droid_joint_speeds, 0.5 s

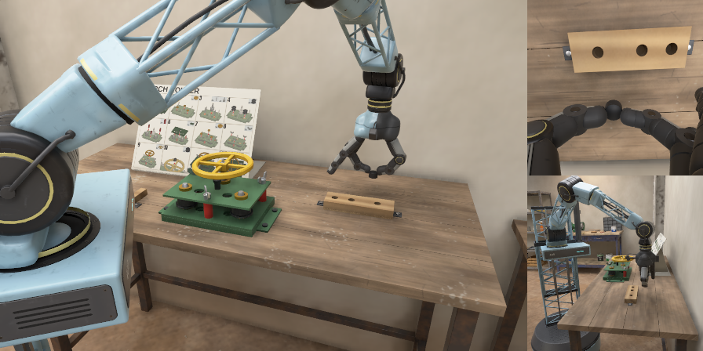R joints -5 55 33 77 -33 57 -95, 796 330 84, 1 0 -100, -76 65 -1, 15, tips 0 -22 158, 30 109 169, 0 16 160, -30 109 169. Torso joints 496. Base. Camera 244 -537 510, 24 88 -40, 96 -27 -1

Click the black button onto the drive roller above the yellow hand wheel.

[0.00, -0.45, 0.10, 0.57, 0.11, -0.12, 0.24, 1.00, 0.000, 0.004, -0.002, 0.000, -0.007, 0.005, 0.000, -0.009, -0.003, 0.000, -0.006, 0.004, 0.000, 0.000, 0.000, 0.000]
